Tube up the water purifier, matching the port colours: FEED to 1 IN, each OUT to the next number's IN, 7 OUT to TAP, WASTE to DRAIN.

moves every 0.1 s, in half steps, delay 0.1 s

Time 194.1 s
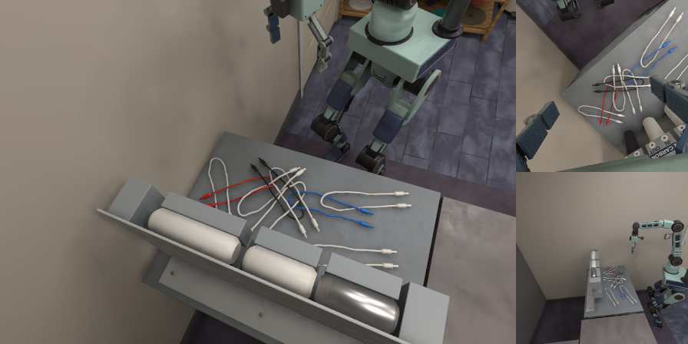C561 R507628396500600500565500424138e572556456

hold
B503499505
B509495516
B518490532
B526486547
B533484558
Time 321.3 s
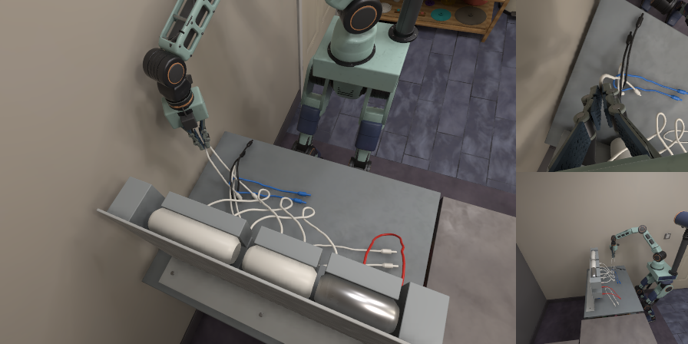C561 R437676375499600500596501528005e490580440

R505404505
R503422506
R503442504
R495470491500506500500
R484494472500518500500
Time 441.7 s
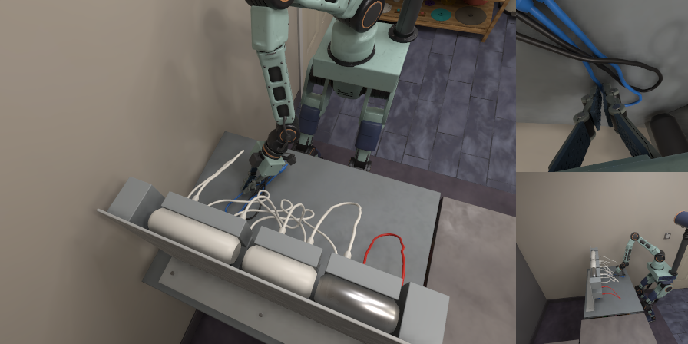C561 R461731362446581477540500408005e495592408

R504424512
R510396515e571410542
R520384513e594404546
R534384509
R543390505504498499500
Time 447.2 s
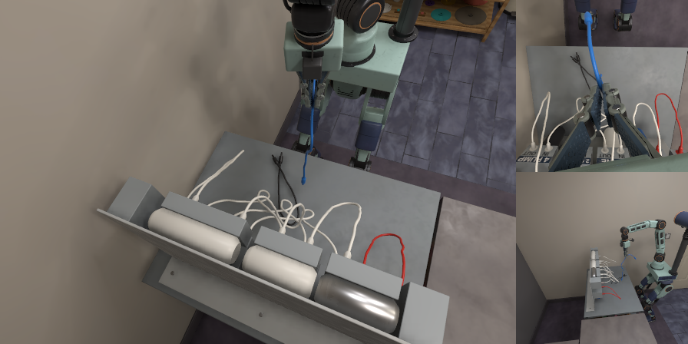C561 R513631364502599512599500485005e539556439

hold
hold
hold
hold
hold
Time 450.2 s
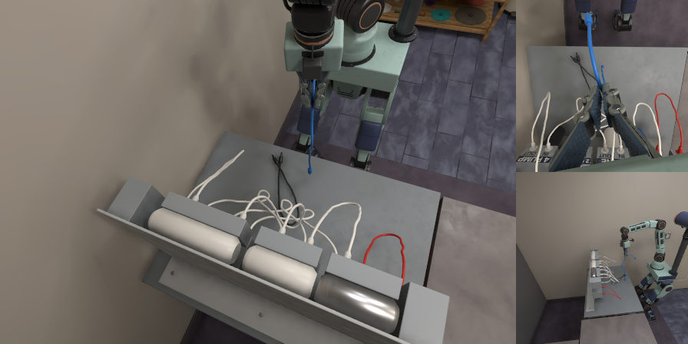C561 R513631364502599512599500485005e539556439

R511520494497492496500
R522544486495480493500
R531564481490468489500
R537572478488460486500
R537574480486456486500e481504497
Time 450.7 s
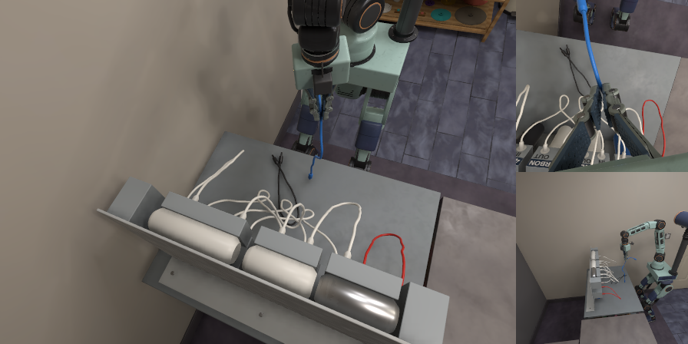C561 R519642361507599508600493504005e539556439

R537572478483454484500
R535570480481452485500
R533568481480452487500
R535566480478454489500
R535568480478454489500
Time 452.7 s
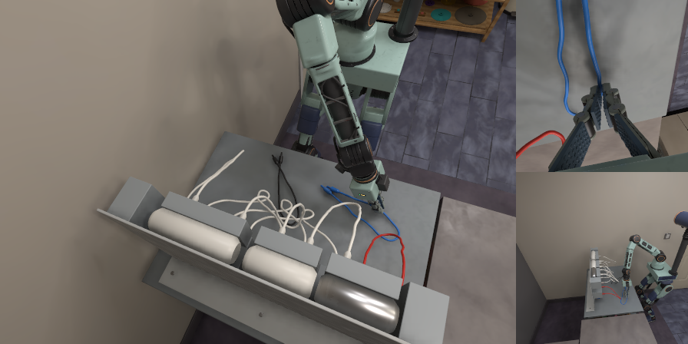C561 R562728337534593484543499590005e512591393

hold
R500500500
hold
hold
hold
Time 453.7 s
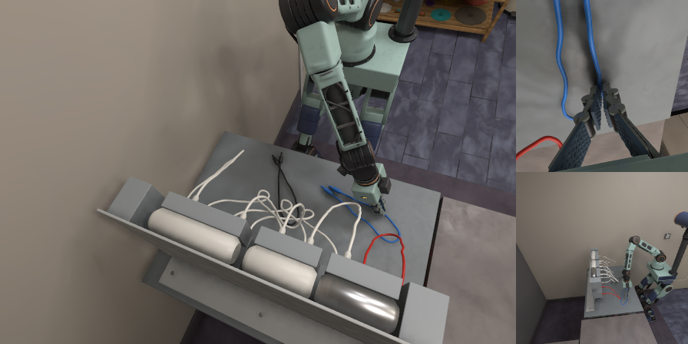C561 R563731336534593484543500590005e514593390

hold
hold
hold
hold
hold
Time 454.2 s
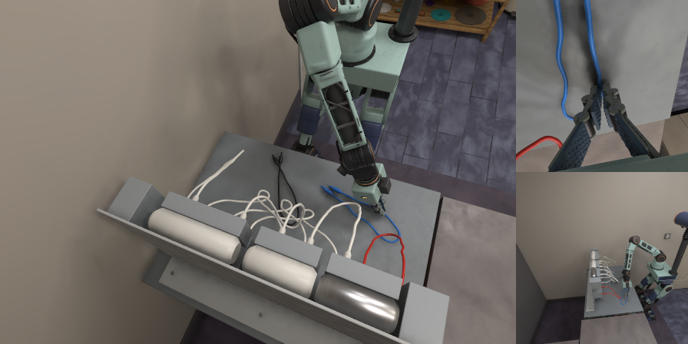C561 R563731336534593484543500590005e513593390

hold
hold
R500500500500500500517
hold
hold
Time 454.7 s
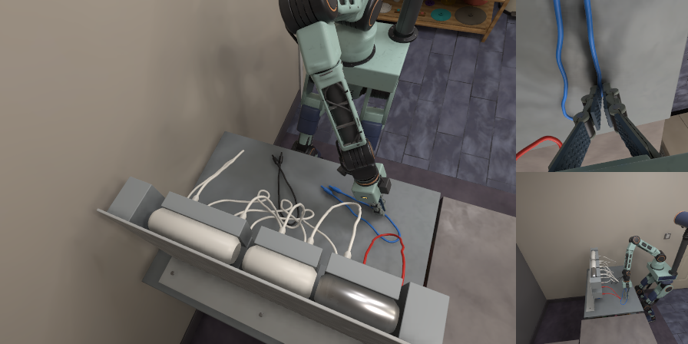C561 R563731336534593484543500590008e513593390

hold
hold
hold
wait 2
R498472502
R497444505
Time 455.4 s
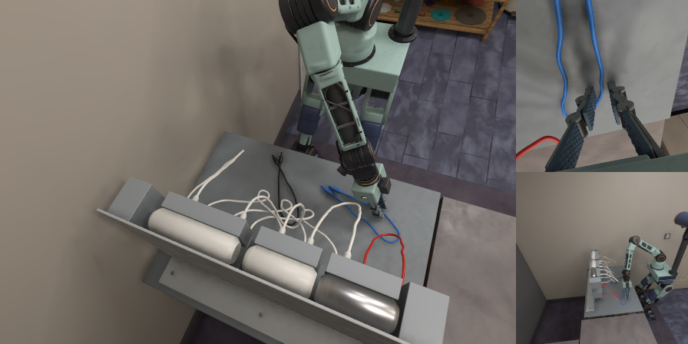C561 R563731336534593484543500590022e514593390

R489424510
R484422515
R484432517
R488452514
R493476509
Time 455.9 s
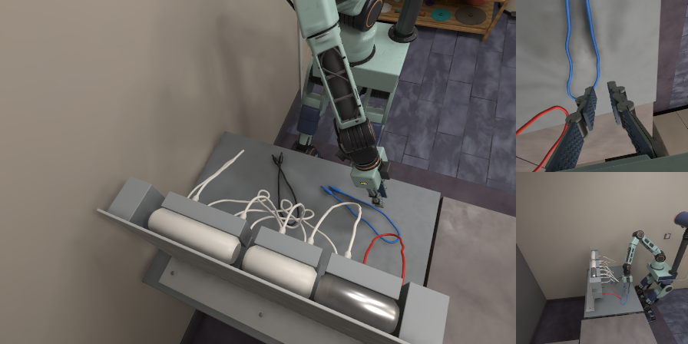C561 R560712339534593483543500590022e513581403

hold
R500500500
hold
R496498501500500500504
R481482509
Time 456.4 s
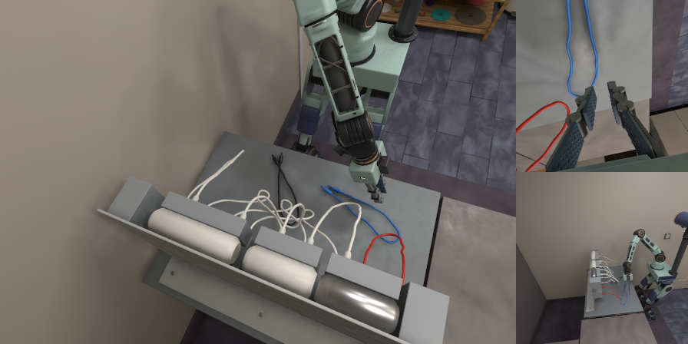C561 R559709340534593484543500590022e512579406

R465468520502502500500
R459466523508518501500
R465472520516534500500
R476480516520544501500
R481484511523550503500
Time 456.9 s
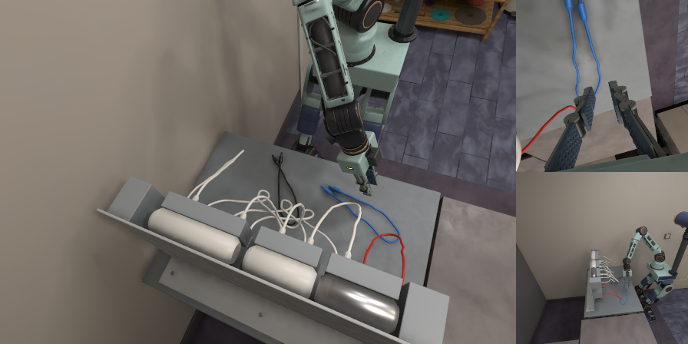C561 R551702344532594485555495584026e513574414

R485488508523554503500
R485492508521554503500
R485492508521554505500
R485492508519554505500
R485494506517554507500
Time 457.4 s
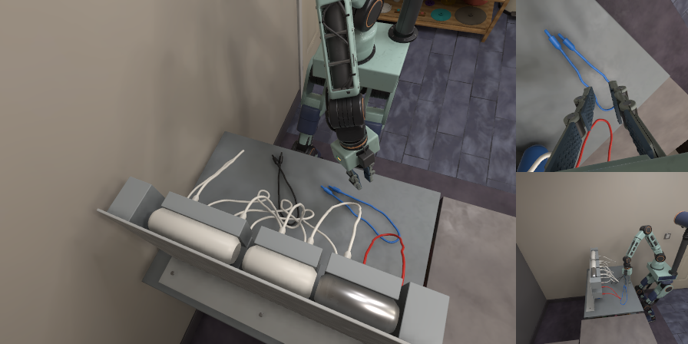C561 R547699347523597491588483544026e524568414

R485496508517554507500
R485498506517556507500
R485502508515556508500
R487506508514554510500
R489508508514554510500
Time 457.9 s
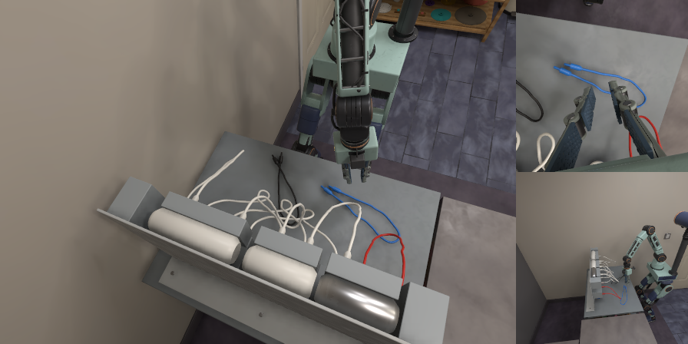C561 R543698349513599497599486491026e534566413

R491510505512556510500
R490512504510556511500
R494514503510556513500
R496516503510556513500
R496516503508556513500
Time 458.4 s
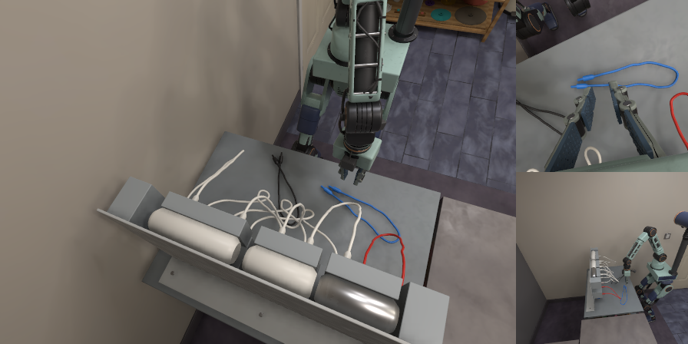C561 R540701351503600503581499442026e542567408

R496516503506556515500
R498514502504556516500
R498516502502556516500
R498516500502556516500
R498516500500556516500
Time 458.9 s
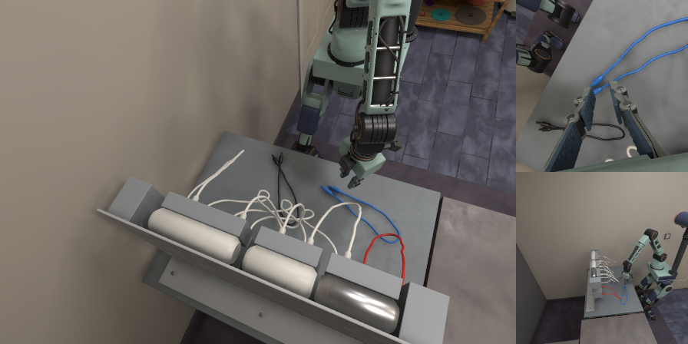C561 R539705351494599509544511411026e550570402

R498518502499554518500
R496518503499554518500
R498518502499554518500
R498518502497556519500
R498520502495556519500
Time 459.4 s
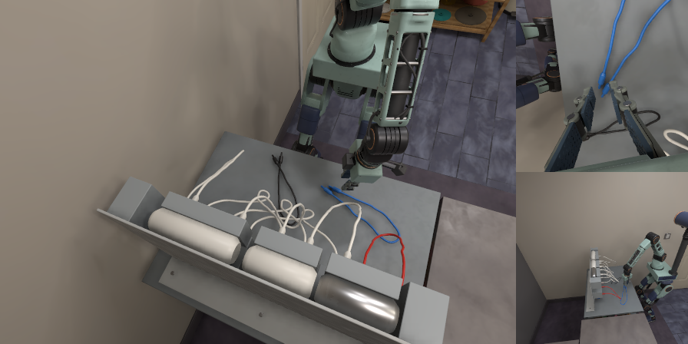C561 R538710352484597516486514402026e561575396

R496520503495554519500
R496520503495550519500
R496520501495542517500
R496528503496526511500
R496532503497512507500
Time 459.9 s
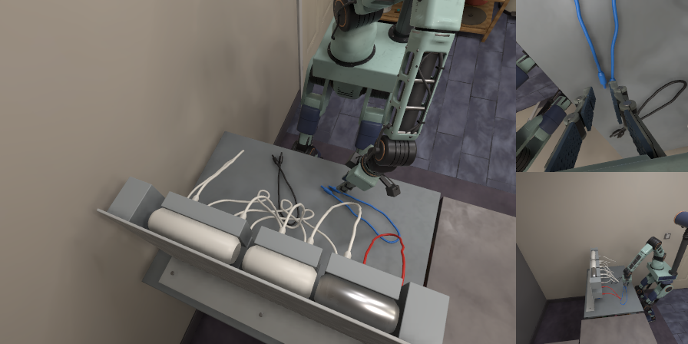C561 R538716352476595521441503420026e571581391

R496520503
hold
R500500500
hold
hold
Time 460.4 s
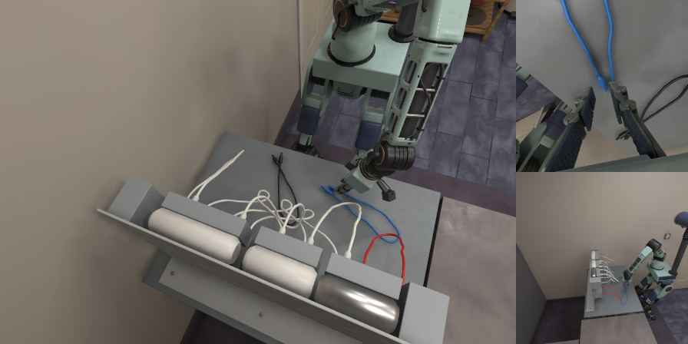C561 R537720353474594521436500423026e573584389

hold
R499520504505492505500
R497538507507484509500e519530479
R497540507505488507500
R497530505
R496520503
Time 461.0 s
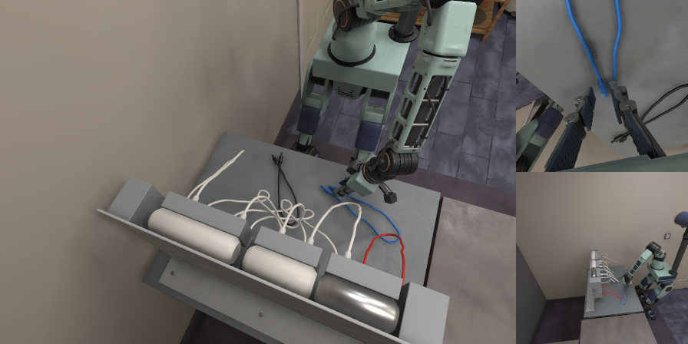C561 R537726354468592523442500418026e576589385

R498512500
R498506502
hold
hold
R500500500500498500474
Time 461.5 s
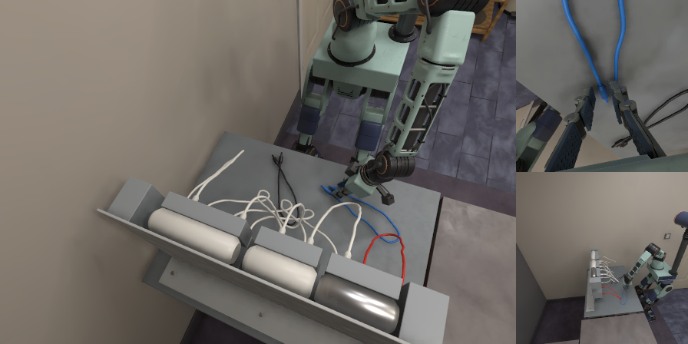C561 R536729354468592523442500418026e576591384

hold
hold
hold
hold
hold
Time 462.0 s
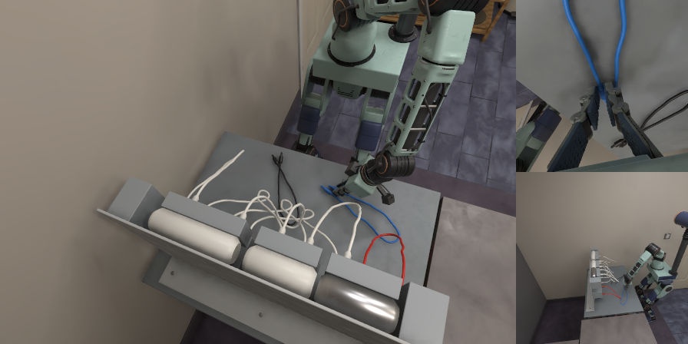C561 R536729354468592522443500418012e576591384

hold
hold
R500488500
R504476501
R519474503
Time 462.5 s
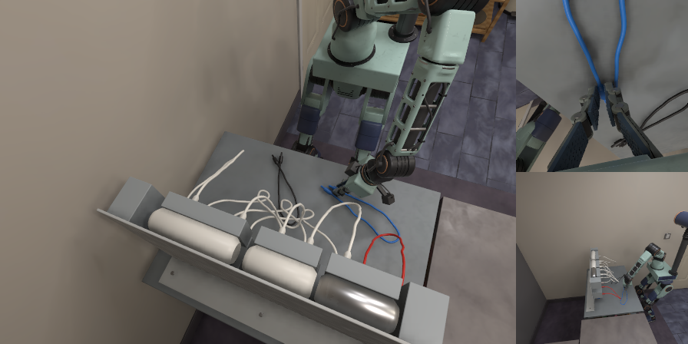C561 R536729354468592522443500418011e576591384

R529482502
R527504502
R516526500
R508530499
R502524500500500500515
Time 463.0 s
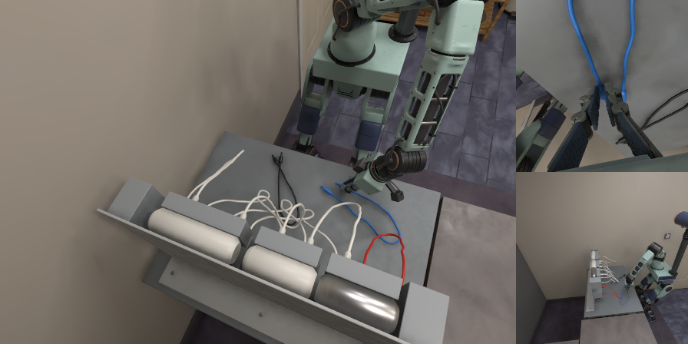C561 R541727355468592523443500418011e579590386

hold
hold
hold
R500508502
hold
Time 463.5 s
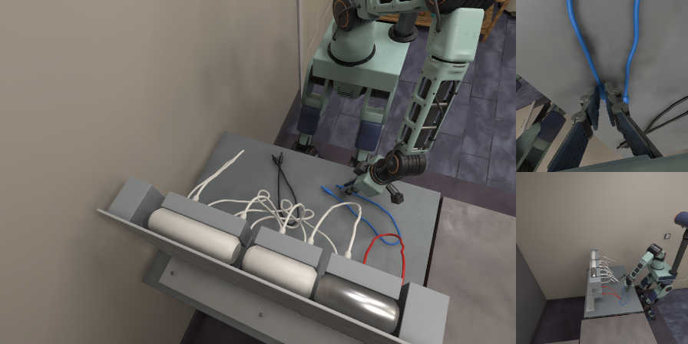C561 R542730355468592523443500418011e580592385

R498502500
hold
hold
hold
R498500502500498500500
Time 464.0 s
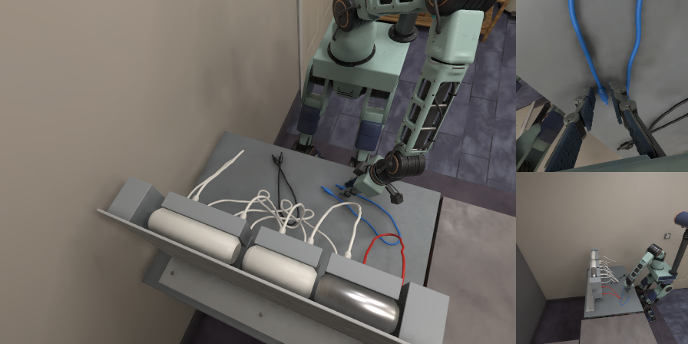C561 R542731355468592523443500418026e580592384

R497500505
R497502505500498500500
R498504502
hold
hold
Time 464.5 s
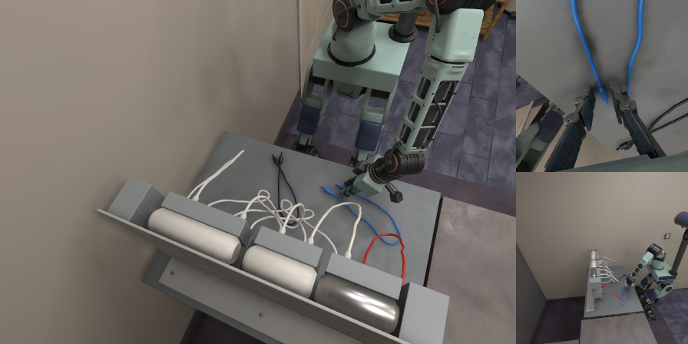C561 R542731355468592522444500417026e580592385

R498504500500500500490
R498504500500500500490
R498504500500500500490
R498504500500500500480
hold
hold
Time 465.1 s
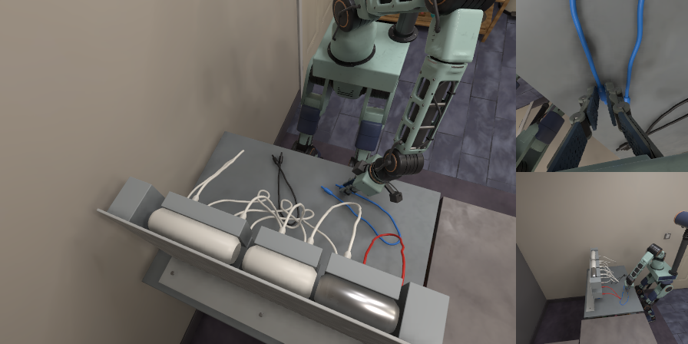C561 R541731355468592522444500417013e580592385

hold
hold
hold
hold
R506476497
R511444494
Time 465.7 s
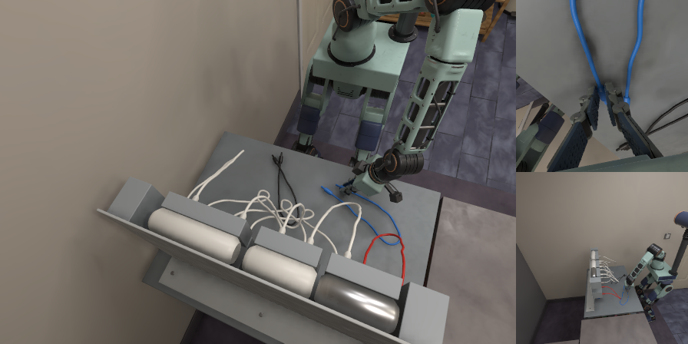C561 R541731355468592522444500417013e580592385

R518412487
R524394482502498500500
R529388477502486498500
R531390477501474494500
R531394475501466492500
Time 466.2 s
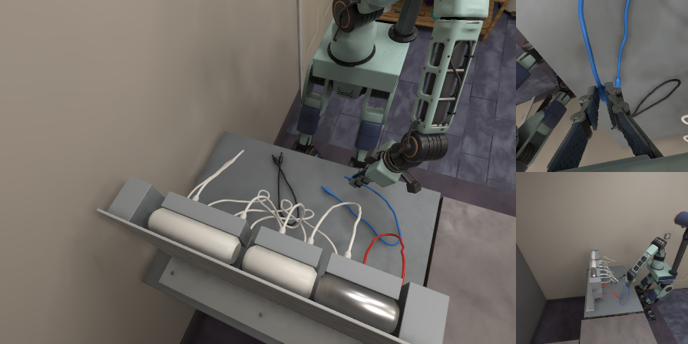C561 R547707352468593520448500415013e579578397

R531400475500460490500
R530402473500456490500
R530402473501456492500
R530406473499456494500
R530408473499454494500
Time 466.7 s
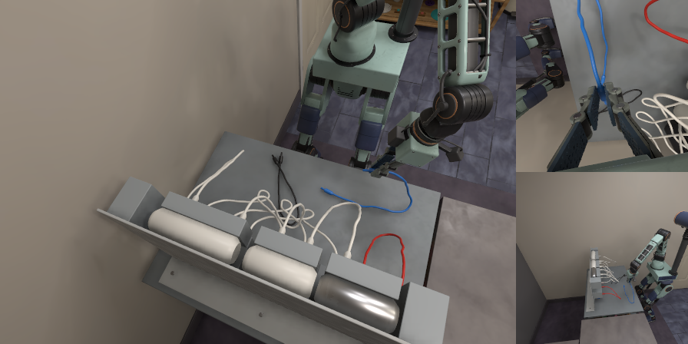C561 R554682345471595509479503402013e572565413

R529410475497452494500
R529410475497452494500
R529412475497454496500
R531412475496454499500
R529412475496452501500
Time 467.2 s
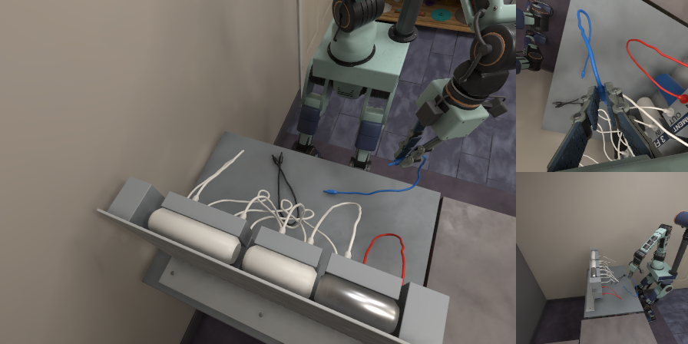C561 R563654338475597493528501404013e566559425

R530408473494452501500
R528410469494454503500
R527414463495454505500
R520422444495454505500
R509442428495456505500
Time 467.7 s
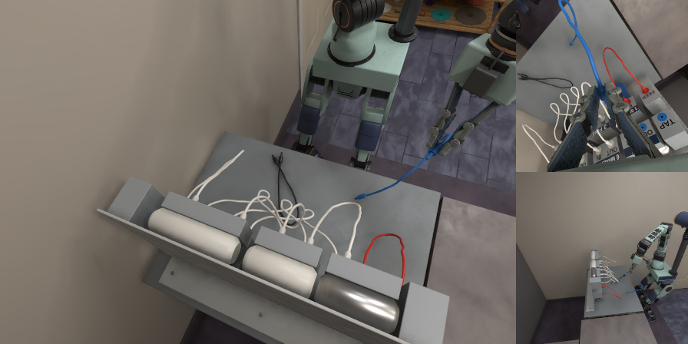C561 R570632331479596480564498423013e563557430

R492484412495460507500
R477522402493462507500
R466552402493470505500
R461566407495480505500
R460572411496490503500
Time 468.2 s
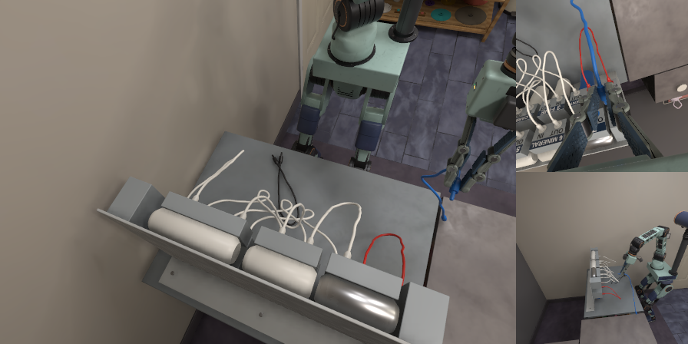C561 R568627306484593468589500455013e565563415

R460574411
R463568419
R467562430
R475552445
R482538462
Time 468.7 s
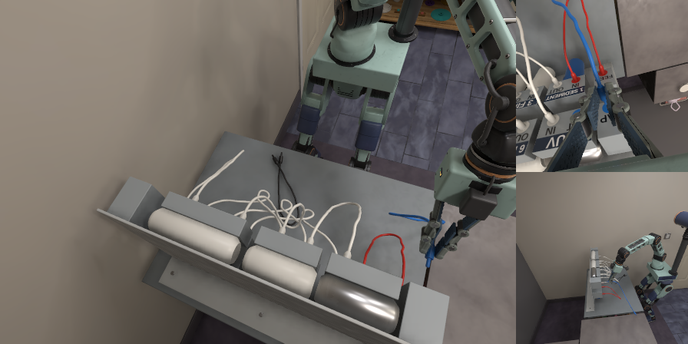C561 R558645284485593467591500459013e563576395

R491518481
R497506494
hold
hold
hold
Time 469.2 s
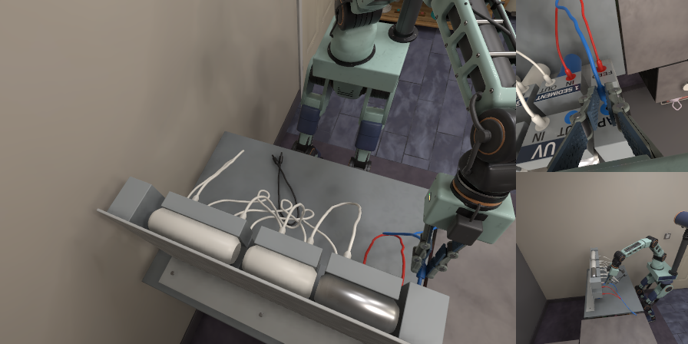C561 R556650279485593466591500459013e563580390

hold
hold
hold
hold
hold
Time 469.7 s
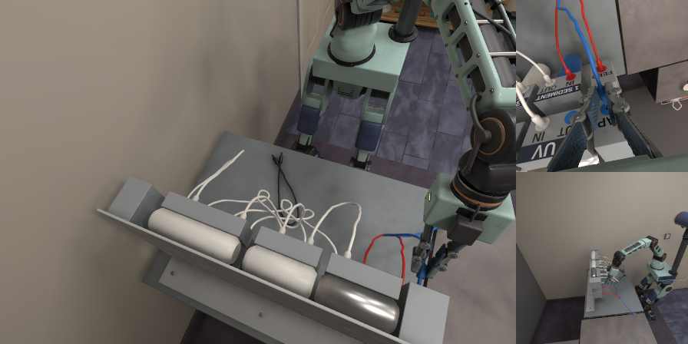C561 R556650279485593466591500459013e563580390

hold
hold
hold
hold
hold
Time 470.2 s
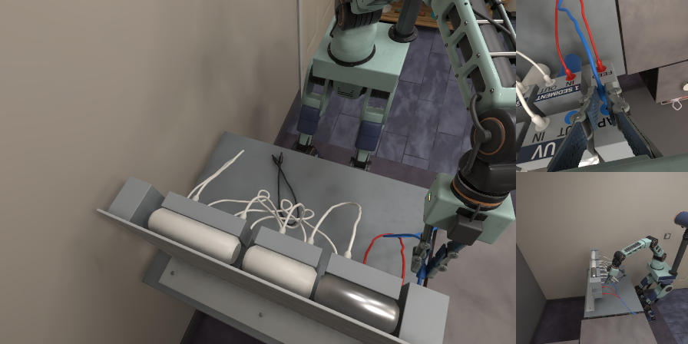C561 R556650279485593466591500459013e563580390

hold
hold
hold
R497498492
R491498483
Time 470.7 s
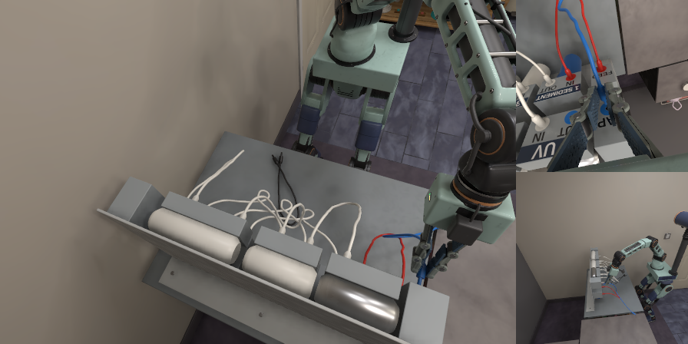C561 R556650279485593466591500459013e563580390

R491500481
R494500485
R494498489
R494500489
hold
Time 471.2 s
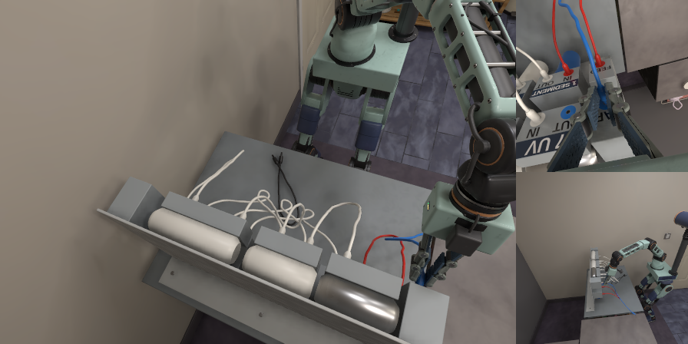C561 R554650275485593466591500459013e562584386

hold
R497500494
hold
R497500492
R494500487
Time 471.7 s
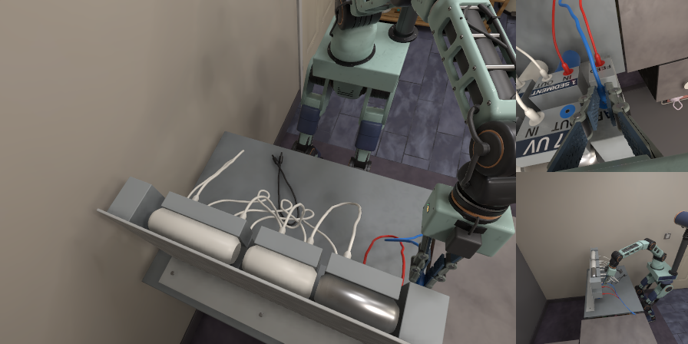C561 R554650274485593467591500459013e561585385

R491500481
R488500476
R487500470
R484500464
R481500458
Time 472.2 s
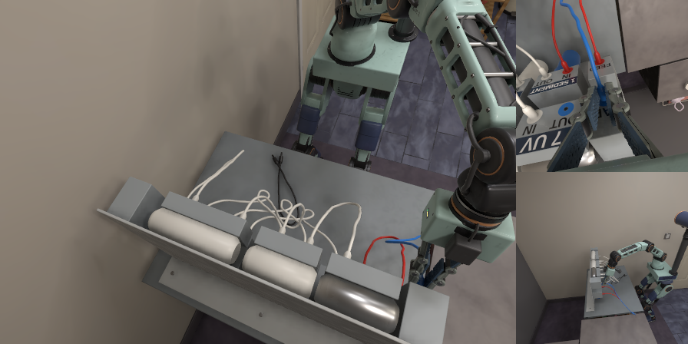C561 R553650273485594469591501459013e561590382

R484500462
R485500466
R490500477
R496500490
R500500498
